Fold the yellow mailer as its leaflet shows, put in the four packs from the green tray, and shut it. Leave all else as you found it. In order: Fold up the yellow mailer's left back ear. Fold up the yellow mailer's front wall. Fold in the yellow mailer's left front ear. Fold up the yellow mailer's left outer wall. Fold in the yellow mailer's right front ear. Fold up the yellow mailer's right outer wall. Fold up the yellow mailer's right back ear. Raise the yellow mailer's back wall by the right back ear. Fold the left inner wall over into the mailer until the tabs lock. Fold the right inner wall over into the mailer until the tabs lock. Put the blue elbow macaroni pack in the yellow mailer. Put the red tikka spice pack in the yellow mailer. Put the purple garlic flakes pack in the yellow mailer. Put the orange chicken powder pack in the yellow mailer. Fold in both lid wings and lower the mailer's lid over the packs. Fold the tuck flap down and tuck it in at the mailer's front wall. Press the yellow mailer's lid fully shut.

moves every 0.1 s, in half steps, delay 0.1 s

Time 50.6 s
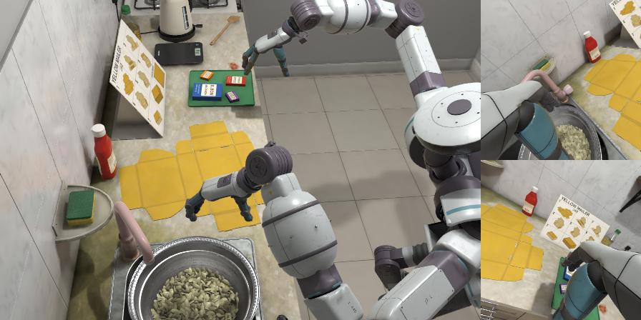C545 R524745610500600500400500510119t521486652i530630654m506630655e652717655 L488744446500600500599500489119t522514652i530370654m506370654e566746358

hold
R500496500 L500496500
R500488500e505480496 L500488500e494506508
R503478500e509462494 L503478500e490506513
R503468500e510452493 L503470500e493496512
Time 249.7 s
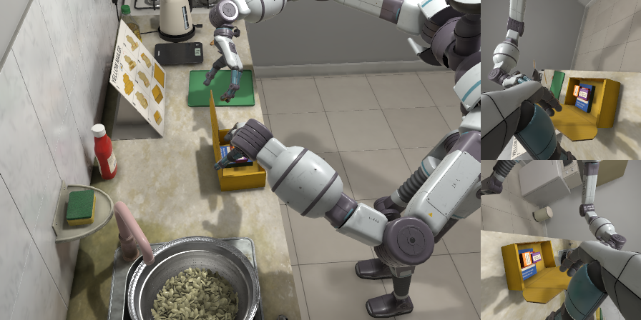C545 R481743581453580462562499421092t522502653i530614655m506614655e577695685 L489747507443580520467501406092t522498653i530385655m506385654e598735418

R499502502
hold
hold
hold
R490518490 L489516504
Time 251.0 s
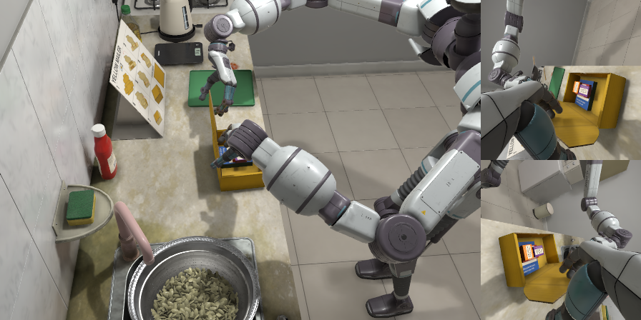C545 R477753572452580464560499420079t522509653i530609655m506607655e572698678 L486752513442579518471501404078t522491653i530392655m506392654e596738422

R509500489500510500500t500504500i500495500m500495500 L506500509500488500500t500501500i501500500m500501500e503496490
R509498494500512500500t499504500i500495500m500495500e509486514 L507500508500486500500t500504500i500501500m500503500e507494488
R510500497500516500500t500499500i500495500m500495500 L509500504500484500500i500503500m500505500
R508496499499518502500i500495500m500495500 L509498502500482500500i500504500
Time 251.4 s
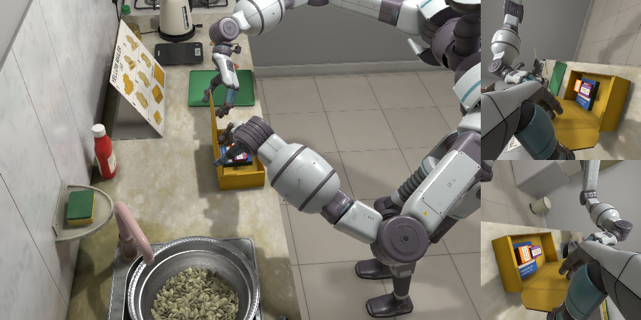C545 R478753571449580469551500414070t521512653i530603655m506603655e574696681 L487752515441580512481500402075t521491653i530396655m506396654e597737420

R513502500500518500500t501501500i500499500m500499500 L510502503500482500500i500505500m500506500
R510500500500518500500t501509500i500496500m500498500 L509500502500482500500i500507500m500509500
R509500502500520500500t502516499i500493499m500497499 L507498500500480500500i500509500m499512500
R509500502500520500500t502517498i500491499m500494499 L508498503500480500500t501499500i500501500m499504500
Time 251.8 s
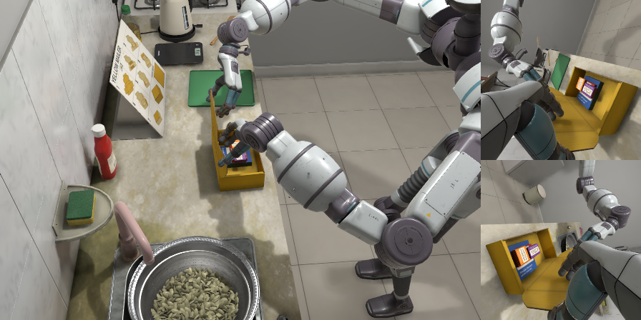C545 R480753571445580476539500408060t520519653i530597654m506601654e576693684 L489752515440580504495500400067t520491653i530405655m506403655e599737418

R510498500500520500500t502512499e511470511 L508500503500480500500t501492500i500502499m499499499
R508498499500520500500t502513498i500490499m499490499 L508500503500480500500t502485500i500505499m500499499
R507498498500520500500t502511498i500491499m499490499 L508498503500480500500t502482499i500508499m500502499
R507500498500518500500t501511498i500492499m500490499 L506500505500482500500
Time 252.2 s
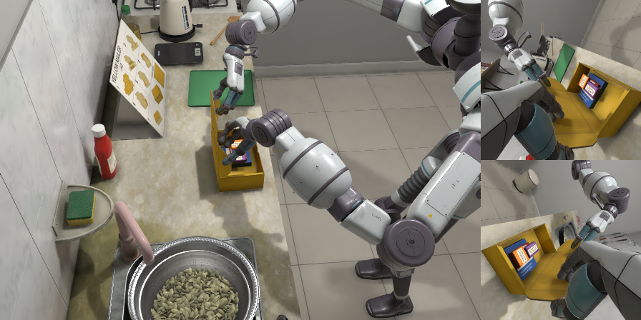C545 R482753572442580485525500403036t522532651i529586653m506592653e578687686 L491752515440580495509500400053t521480653i530410654m506404654e600738418

R507498498500516500500t501510498i500494499m500492499 L505500506499486502500t501484497i500511498m500510499
R507500498500514500500t501509499i500495500m500494500 L505500506499488502500t501486497i500510498m500510499
R508500496500512500500t501509499i500495500m500495500 L506500505500488500500t501488498i500509499m500509499
R508498496502510501500t500509498i500495500m500496500e501474498 L508500506500490500500t500490499i500506500m500506500
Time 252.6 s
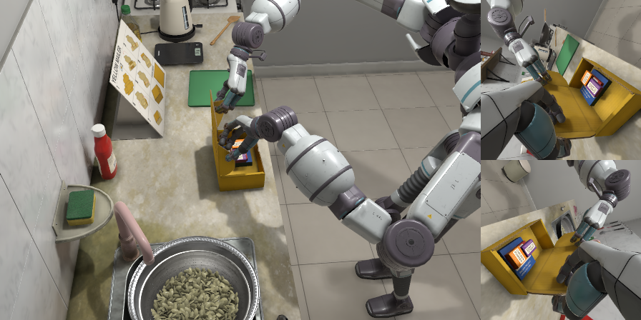C545 R483753572441580491515499401023t522538651i529579653m506584653e579682686 L492752516441580489519500402030t523468651i530422652m506414653e600739418

R509500494502508501500t500510498i500495499m500495500e499470494 L507500508500492500500t500490499i500506500m500505500
R509500494500508500500t500509498i500495499m500495500 L507500508500494500500t500490498i500506499m500505500
R509500494500508500500t501509498 L507500508500494500500t501490498i500506499m500506500
R509504494500506500500t501508498i500496500m500496499 L510504507500494500500t500490498i500505500m500505500
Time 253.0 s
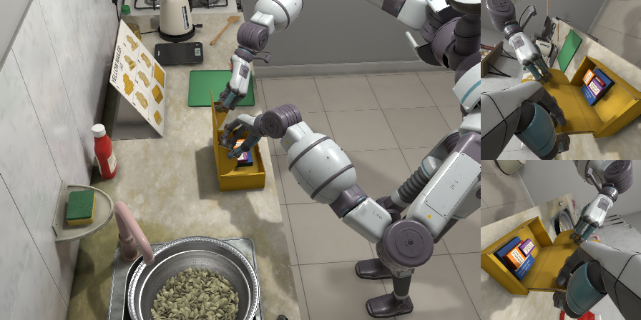C545 R485753571440580495508500400011t522544650i529573652m506578653e579677686 L493752517442580485525500403016t523461651i530429651m506421653e600739419

R506502495500504500500t500505500i500499501m500498500 L508502509499496502500t500494499i500502500m500504500
R508502496500504503500t500505499i500498500m500498500 L507502508499496502500t500494499i500502500m500503500
R509504494500504503500t500506498m500498500 L507504508t501494499i500502500m500503500
R509504494t501508498i500496499m500496500 L508504509500498503500t501491498i500505499m500504499
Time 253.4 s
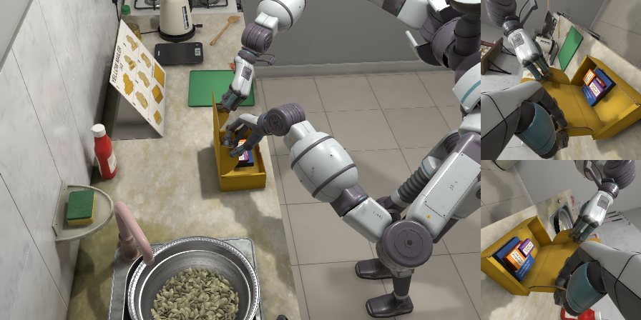C545 R487754571439579497505500400005t522547650i529570652m506575653e580675686 L495753518441579483528500404007t522457651i530432652m506426653e600740419

R509504494500500503500i500496499 L508504509499500504500i500505499m500504499
R509506494499500504500t501507498 L510506507499500504500t501492498i500504499m500504499
R511508496500500507500t501508498i500496499m500497499e505502506 L511508509498500506500t501492498i500504499m500503500
R514512498500500510500m500497499e505508506 L513512510498502509500m500502500
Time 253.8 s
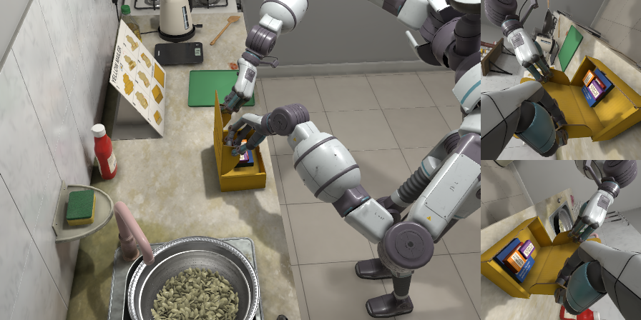C545 R489755570436577497505499400000t522549650i529568652m506572653e580676687 L497754519439577482529500404001t522454651i530435652m506431652e601742419

R516516499499500512500 L516516509497502513500t501491498i500505499m500502500
R517522501498500519500t501508498i500495499m500497500 L518522506497500520500i499506499m500502500
R520530503496500525500 L522530504497500528500t501490497i499507498m500502500
R521532506495500529500t501509497i500494498 L524532505494500531500t501489497i500508498m500502500e547538485
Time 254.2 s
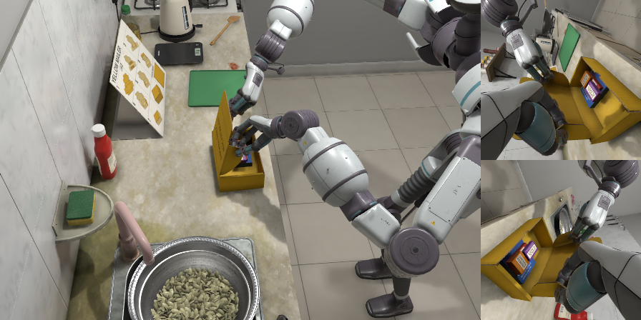C545 R493758570426568495505498400000t522550651i529568653m506570653e584687692 L500757520428566480529503404000t522454651i529435653m506433652e608748417

R522532507496500532500t501510497i500493498m500498499e539606535 L525530507494500531500m500502500e549542489
R524532505494500534500e541598529 L524530505496502532500i500508497m500502500
R524536505496500535500e543596523 L525532504494502534500t502487496i499509497m500503500
R524536505496500535500m500497500e544594518 L525532504494500534500
